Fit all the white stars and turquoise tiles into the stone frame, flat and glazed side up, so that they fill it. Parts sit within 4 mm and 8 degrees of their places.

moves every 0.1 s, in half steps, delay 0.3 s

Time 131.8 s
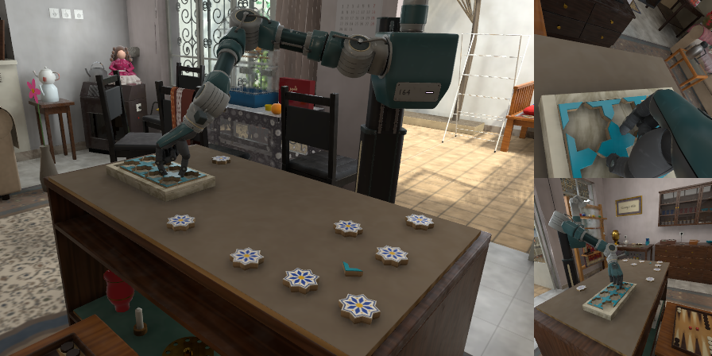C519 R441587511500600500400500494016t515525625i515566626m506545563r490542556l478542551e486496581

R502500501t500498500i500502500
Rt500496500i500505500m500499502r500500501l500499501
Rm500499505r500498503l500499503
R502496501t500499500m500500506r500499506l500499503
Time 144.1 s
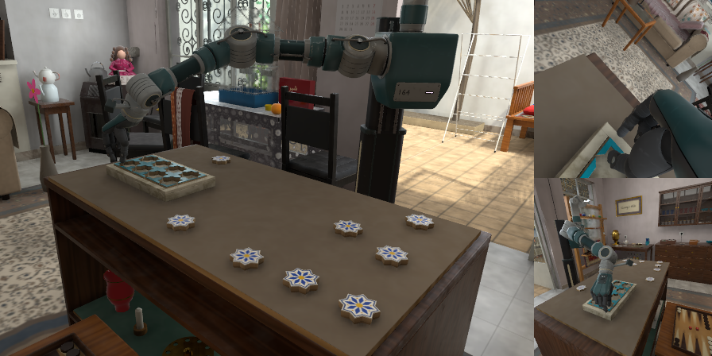C519 R397582532500600500411500545016t515525625i515568625m507543571r490541563l478539556e484507570

R585498402500482500500
R589502397500480500500l501500502
R589502397500480500500r500500501
R591502398501480498500
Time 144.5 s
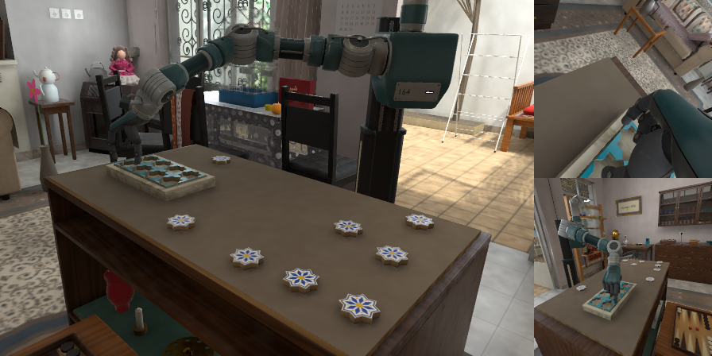C519 R412580515500600500406500534043t515507625i515587625m507543574r490541565l478539558e484506571

R591502398499480498500
R589500397498480499500
R588500399500480500500
R588502399500480500500
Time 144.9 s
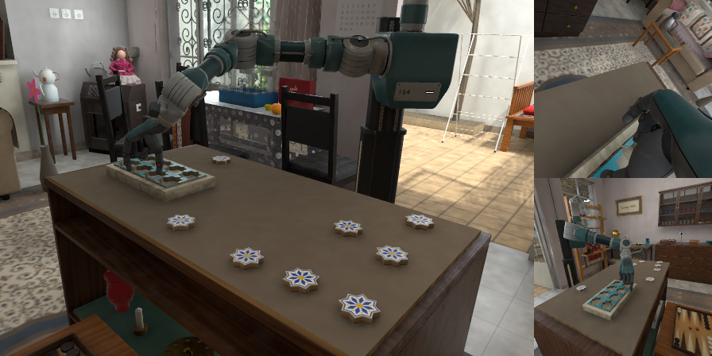C519 R431580492500600500402500520045t515506625i515588625m507544574r490541566l479539560e484511564

R588502399500480500500
R588500399500480500500
R590500399498480499500
R590500399498480499500
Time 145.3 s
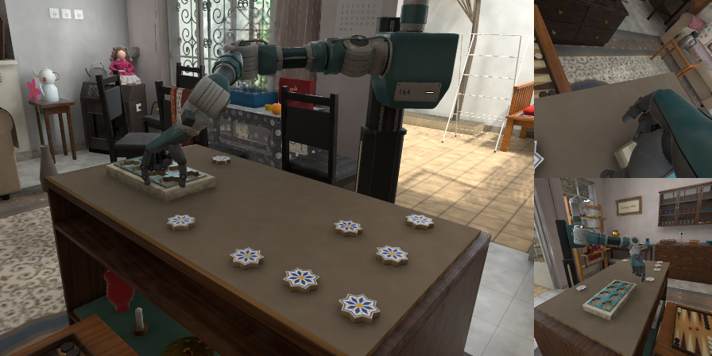C519 R447580473500600500400500507045t515506625i515588625m507544574r490541566l479539560e485516555

R588500401500480500500e536520415
R588500399500480500500e543516411
R588500399498480501500
R588502401498480501500
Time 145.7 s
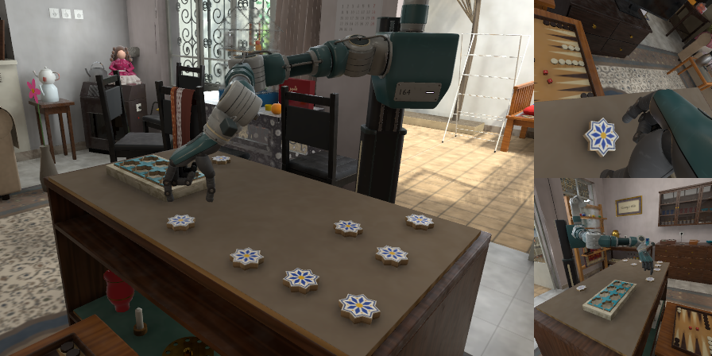C519 R465580451500600500400500492045t515506625i515588625m507544574r490541566l479539560e490524539

R585506404500482500500
R575514416500484500500
R562524433498486499500
R537530461498492501500
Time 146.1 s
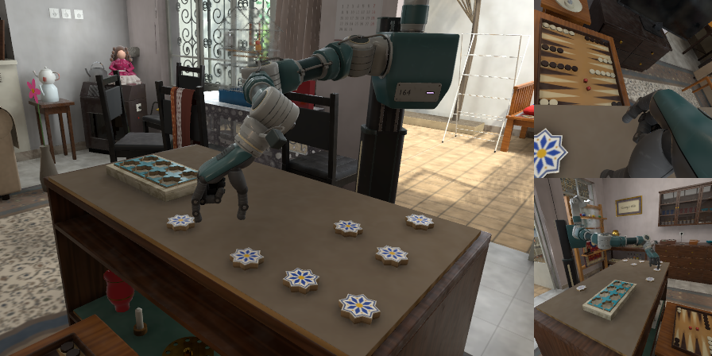C519 R485581426500600501403500477045t515506625i515588625m507544574r490541566l479539560e503528516

R518530482
R507518498
R503506503500498500500
hold
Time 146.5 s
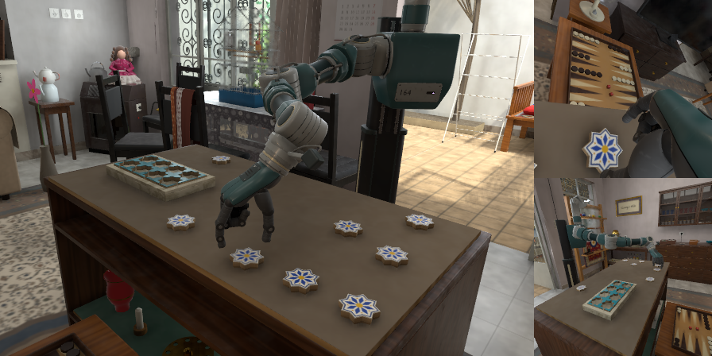C519 R494586416500600500405500470045t515506625i515588625m507544574r490541566l479539560e512531508

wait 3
R501500502
hold
hold
R503502503t500499500i500499500
R505510504t500503500i500495500
R508520502500498500500
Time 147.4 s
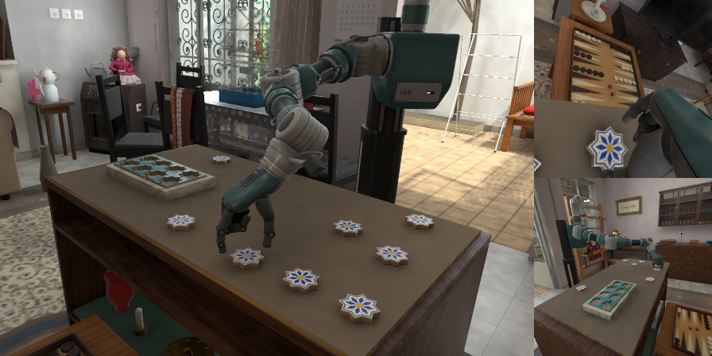C519 R494587416500600500405500469045t515506625i515588625m507544574r490541566l479539560e512531508

R506524502i500495500
R504520501t500503500i500495500
R501512502t500503500i500495500
Ri500495500
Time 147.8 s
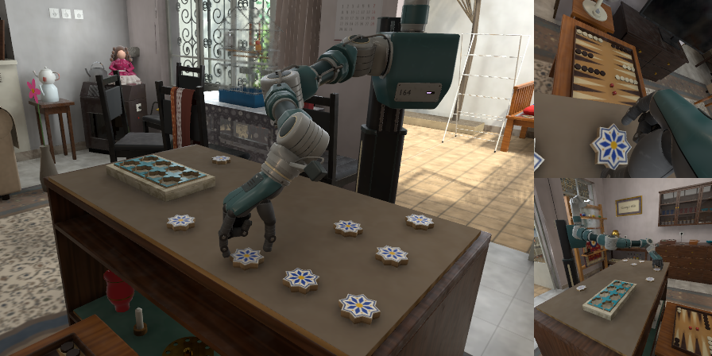C519 R495590416500600501405500469040t515508625i515583625m507544574r490541566l479539560e513532508

R501500502t500503500i500495500
Rt500503500i500495500
Rt500504500i500495500
Rt500500499i500499500
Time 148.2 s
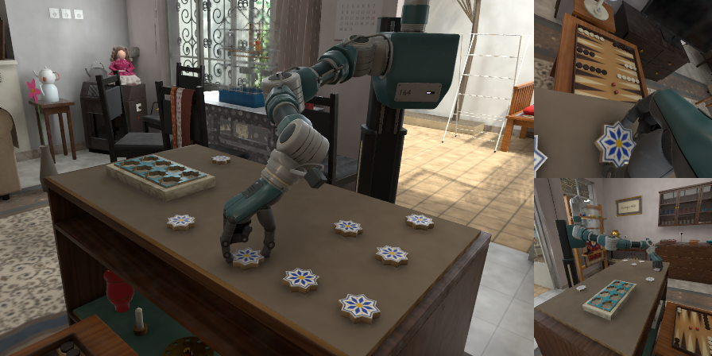C519 R495592416500600501405500469034t515511625i515577625m507544574r490541566l479539560e513533508

Rt500505499i500495499m500500499r500500499l500500499
Rt501510499i501491498m500500497r500500497l500500497
Rt501513499i501488498
Rm500500497r500500497l501500497
R501496502t500513499i501487498m500500497r500500497l501501497
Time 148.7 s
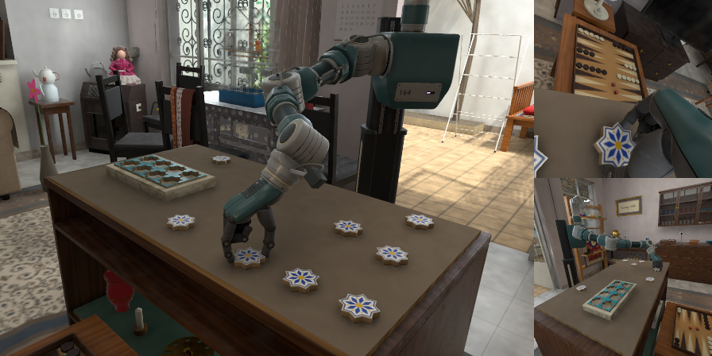C519 R495592416500600501405500469032t515513624i515575625m507544574r490541566l479539559e513533508

R501480502m500500497
R500462506m500500497r499500497l500500498
R487444523m500500497r499500497l500500498
R470438545498498499500
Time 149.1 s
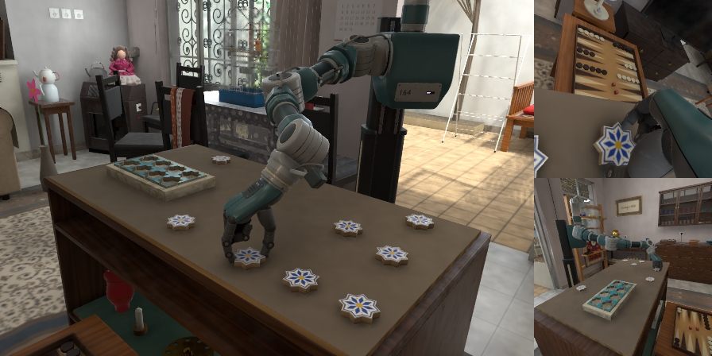C519 R495592416500600501405500469030t515514624i515574625m507544569r491540562l479540555e513533508

R447456574500496500500m500500497r500501497l500501498
R430478596500496500500
R423494606500496500500
R422496608500496500500m500501498r500501499l500501499
